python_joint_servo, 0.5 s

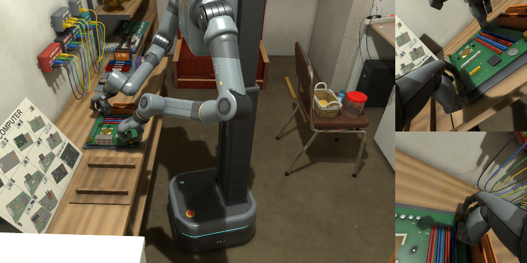R joints 19 18 -58 87 -11 -90 104, 504 -83 30, 0 0 -100, 73 -68 0, 7, tips 15 30 107, 25 61 109, 6 44 65, -13 41 58. L joints -5 51 -53 117 -7 -47 56, 392 150 31, 0 1 -100, -95 30 0, 7, tips 19 -30 107, 25 -62 108, 6 -45 64, -13 -42 57. Torso joints 763. Base. Camera 366 1248 872, -18 -78 -60, -97 23 0
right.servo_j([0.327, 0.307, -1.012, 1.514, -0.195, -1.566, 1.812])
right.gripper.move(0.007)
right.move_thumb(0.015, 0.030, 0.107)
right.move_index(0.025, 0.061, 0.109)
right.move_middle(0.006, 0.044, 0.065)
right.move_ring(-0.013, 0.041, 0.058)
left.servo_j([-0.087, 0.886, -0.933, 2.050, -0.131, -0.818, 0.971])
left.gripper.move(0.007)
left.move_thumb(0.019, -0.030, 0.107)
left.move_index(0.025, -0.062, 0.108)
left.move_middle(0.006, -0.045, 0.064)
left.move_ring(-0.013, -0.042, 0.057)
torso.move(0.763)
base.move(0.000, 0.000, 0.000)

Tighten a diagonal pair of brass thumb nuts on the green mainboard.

right.servo_j([0.358, 0.111, -0.908, 1.323, -0.224, -1.774, 2.060])
right.gripper.move(0.006)
right.move_thumb(0.019, 0.029, 0.107)
right.move_index(0.025, 0.060, 0.108)
right.move_middle(0.006, 0.044, 0.070)
right.move_ring(-0.013, 0.041, 0.062)
left.servo_j([0.122, 1.090, -1.089, 2.049, 0.189, -0.542, 0.632])
left.gripper.move(0.000)
left.move_thumb(0.018, -0.037, 0.105)
left.move_index(0.025, -0.056, 0.106)
base.move(0.000, 0.000, -0.001)
